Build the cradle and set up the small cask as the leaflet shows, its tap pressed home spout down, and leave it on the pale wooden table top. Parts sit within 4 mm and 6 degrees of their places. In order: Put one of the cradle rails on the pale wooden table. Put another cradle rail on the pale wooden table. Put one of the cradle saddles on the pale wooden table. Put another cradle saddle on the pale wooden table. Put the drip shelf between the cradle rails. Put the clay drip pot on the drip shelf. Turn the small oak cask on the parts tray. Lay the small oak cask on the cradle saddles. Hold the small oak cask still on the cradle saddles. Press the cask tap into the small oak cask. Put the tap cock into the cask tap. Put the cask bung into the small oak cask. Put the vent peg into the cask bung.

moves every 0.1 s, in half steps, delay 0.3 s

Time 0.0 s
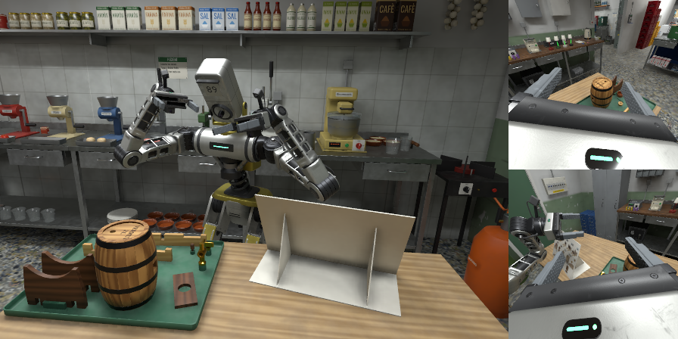C516 R435527521553517417418486444110e369579563 L475537480429512430434523571110e556589509

hold
R500496500 L500496500
R500484500e500484500 L500484500e500484500
R500468500e500468500 L500468500e501468502
R500456500e500456500 L500456500e500456500
R500448500e501448497 L500448500e496450495
R500454500e501452497 L500454500e496454495
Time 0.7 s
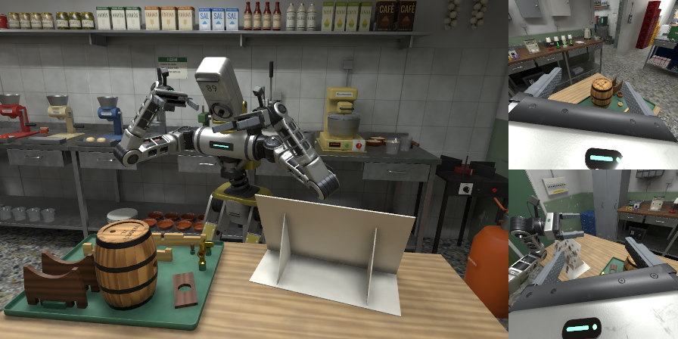C516 R435524521553517417418486444110e369577563 L475535480429512430434523571110e556587508

R500466500e500466500 L500466500e500468500
R500468500e500468500 L500466500e501468502
R500460500e500460500 L500460500e500460500
R500462500e500462500 L500464500e500462500
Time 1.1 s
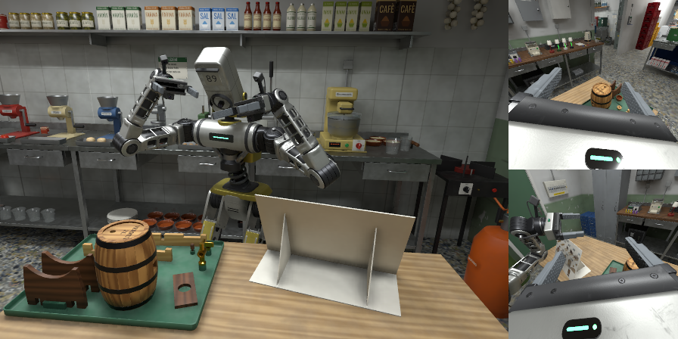C516 R435514521553517417418486444110e369567563 L475525480430512430433523571110e555577508

R500466500e500466500 L500466500e500466500
R500468500e498468501 L500468500e501468502
R500476500e499476503 L500476500e507474506
L500490500
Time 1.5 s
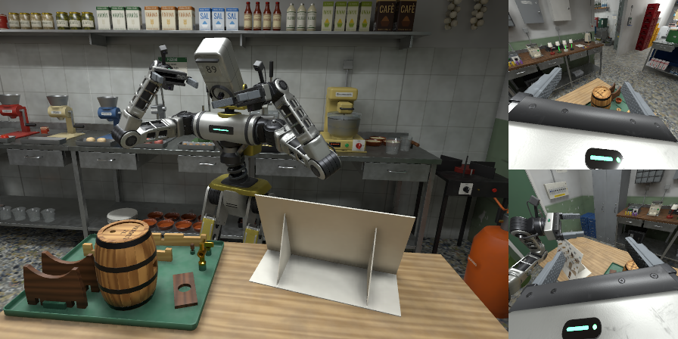C516 R435506521553517417418486444110e369559563 L475516480430512430433523571110e555569508

hold
hold
hold
hold
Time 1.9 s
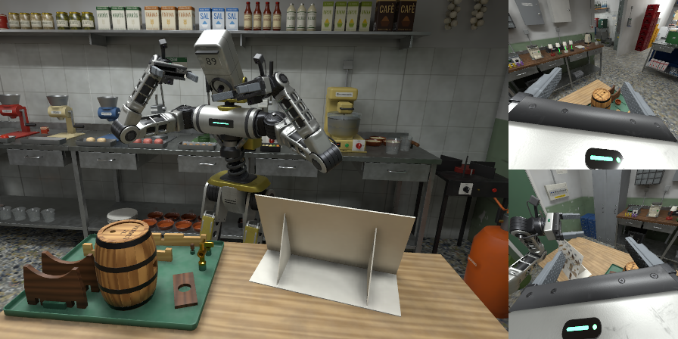C516 R435502521553517417418486444110e369554563 L475512480429512430434523571110e556564509

B499500501
B493500509
B483500524
B472499540
L506498506 B462498552
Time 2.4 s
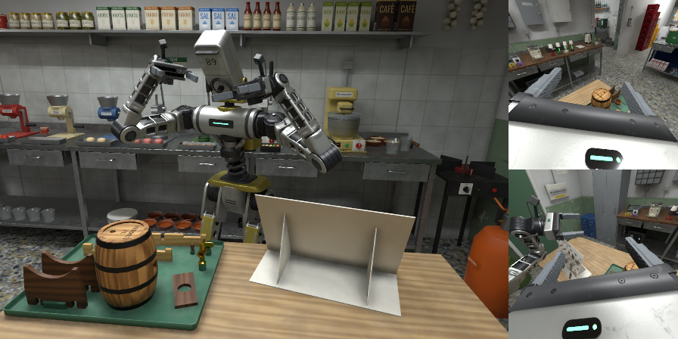C516 R435502521554517417418486444110e369554563 L476513480430512430433523571110e556564509

R503498503 L504498505 B455498561
B452497566
L502498502 B451497568
L500500500 B453497565
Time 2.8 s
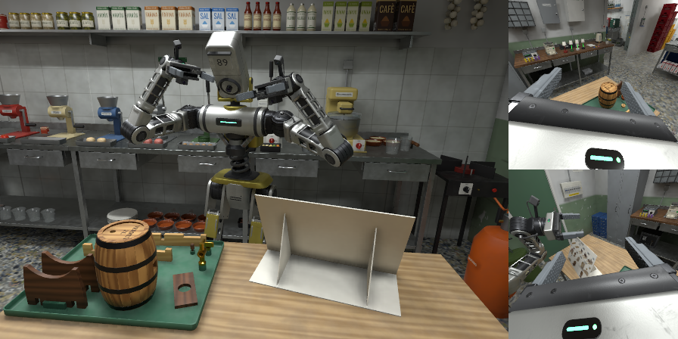C516 R452502529564517425426486434110e379554562 L498513494440512421424523561110e571564529

B458497559
B465498549
B475499536
L496502496 B486500520
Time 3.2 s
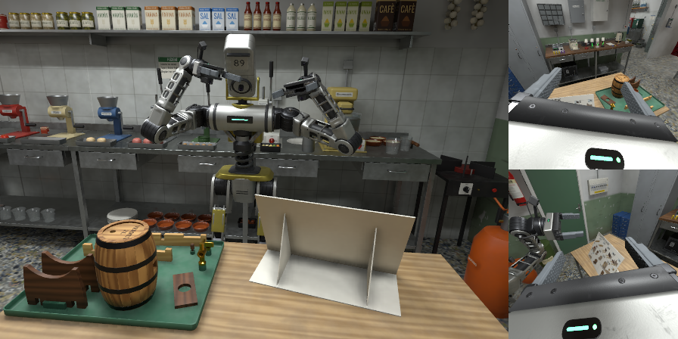C516 R476501547578517440441486420110e397554564 L528512522457511410414523545110e592564571

L496502494 B496500508
R496502496 B502500508
L498500496 B505500518
L502500500 B506500531
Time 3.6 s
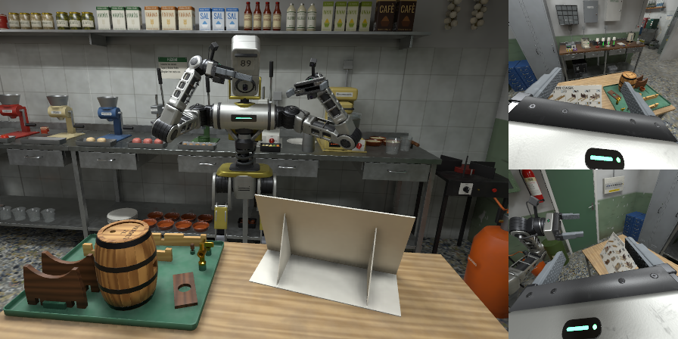C516 R485501557583517447449486415110e407554566 L539512537466511407410523536110e600564596

B508500542
R502500500 B510501551
R502500498 B511501559
L502500500 B512501566
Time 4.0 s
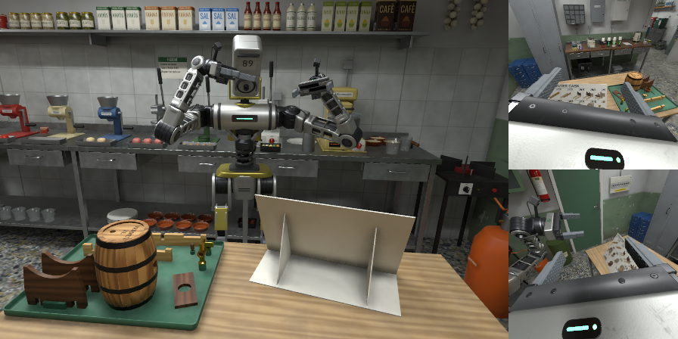C516 R491502554587517453455486412110e411554561 L546512538472512405407523530110e602564601

B514501571
L502500501 B515501574
B515501576
B515501576
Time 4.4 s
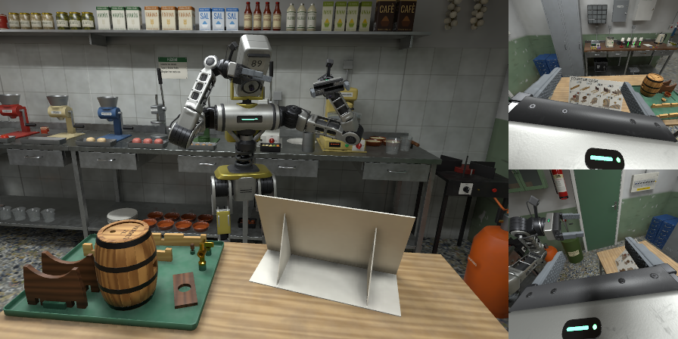C516 R507502552593517468470486406110e429554544 L564512545488512401404523514110e610564618

B515501575
B514501571
B513501566
B512501560
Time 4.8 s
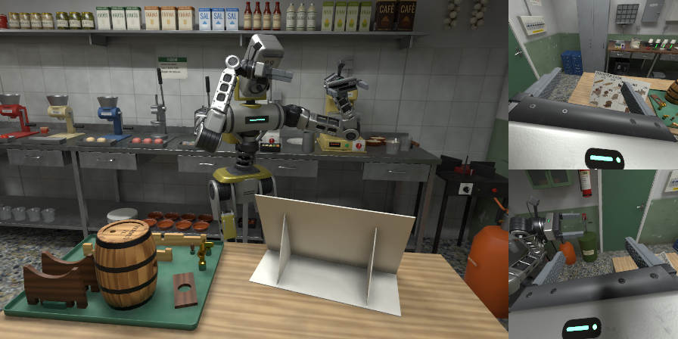C516 R533502554598517493496486401110e456554528 L589512563514511402403523489110e614564642

B510500552
L499500499 B508500542
B506500532
B504500522
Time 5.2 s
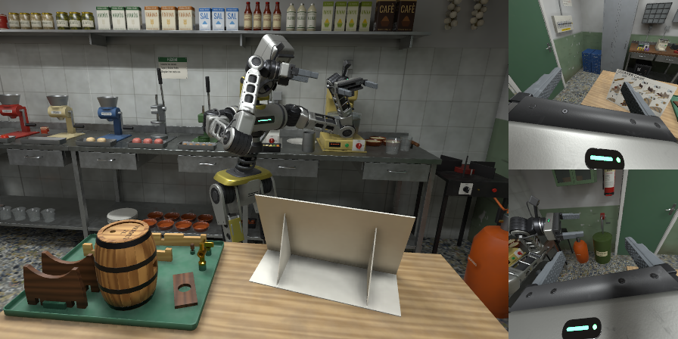C516 R551502560598517513516486402110e482554519 L605512580533512406408523470110e614564663

R499500499 L499500499 B502500510
B505500499
B514500489
B527500480
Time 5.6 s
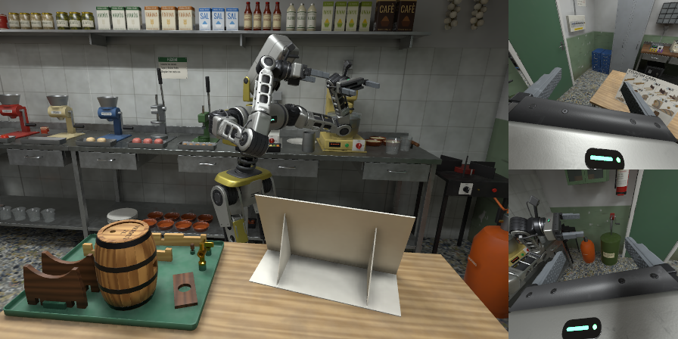C516 R559502564596517522524486404110e496554516 L611512588542512410411523462110e611564674

B539499472
R503502494 L505502493 B548498465
B555498459
L499500496 B560498456
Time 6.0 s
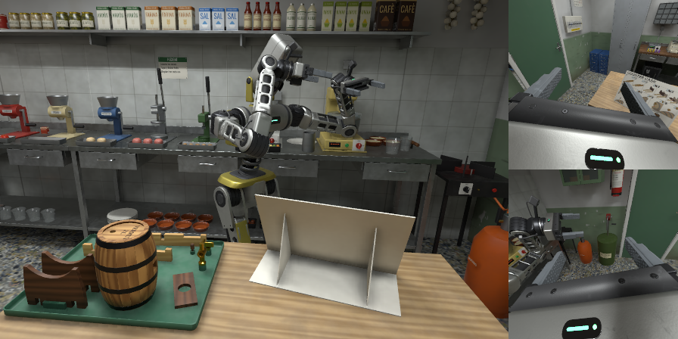C516 R561501556597517517520486403110e497554512 L614512577538511408409523466110e617564666

B562498454
B562497454
R497500500 B559497457
B553498461
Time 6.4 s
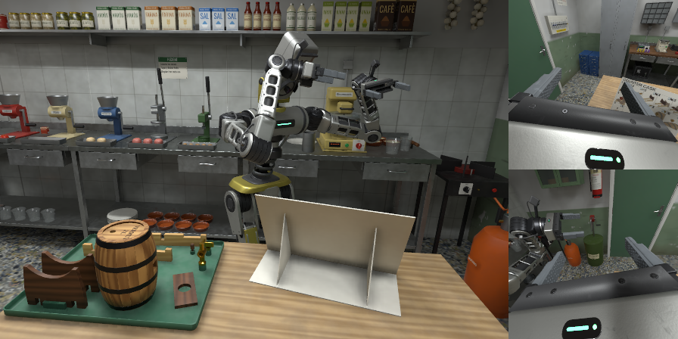C516 R568502528598517505507486401110e498554494 L623512542525512404405523478110e636564632

B544499466
L500498504 B534499474
B523499483
R500498504 L499498506 B511500492
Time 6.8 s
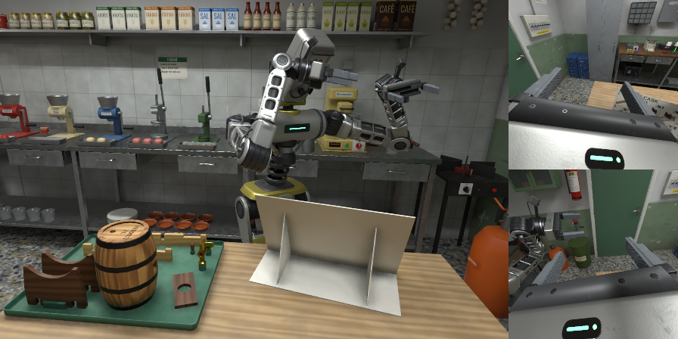C516 R570502499598517492494487401110e497554474 L627513506513512402403523490110e652564592

hold
hold
hold
hold
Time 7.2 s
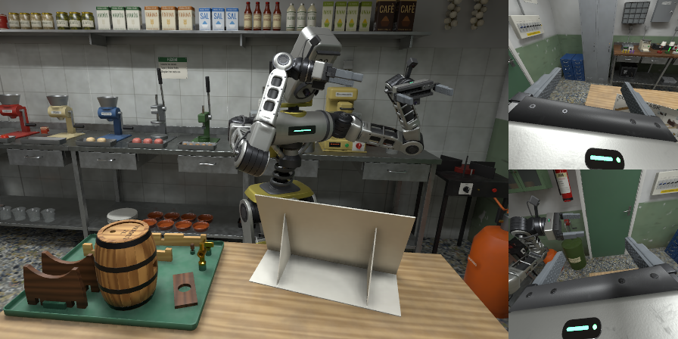C516 R570502489598517488490487401110e495554466 L627513494508512401403523495110e657564575

hold
R500500500
hold
hold
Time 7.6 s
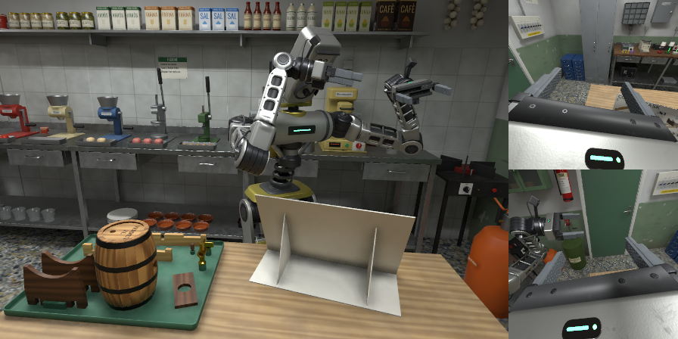C516 R570502490598517488490486401110e495554467 L627512495509512401403523494110e657564576

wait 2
E489500
E465501
E432502
E400502
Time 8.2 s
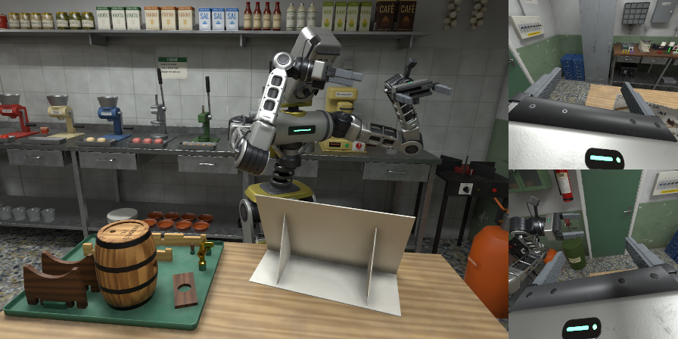C516 R570502490598517488490486401110e495554466 L627512495508512401403523494110e657564575

E376503
E364503
E364503
E379502
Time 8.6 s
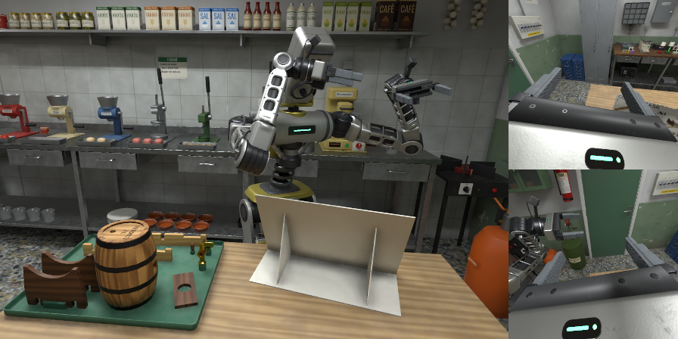C516 R570502490598517488490486401110e495554466 L627512495508512401403523494110e657564575

E405502
E440501
hold
hold
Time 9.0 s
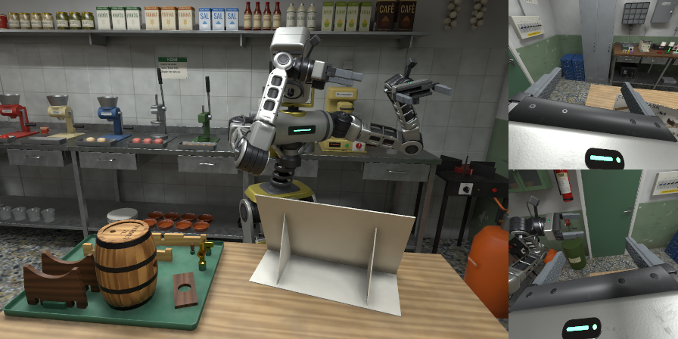C516 R570502490598517488490486401110e495554466 L627512495508512401403523494110e657564575

hold
hold
hold
hold
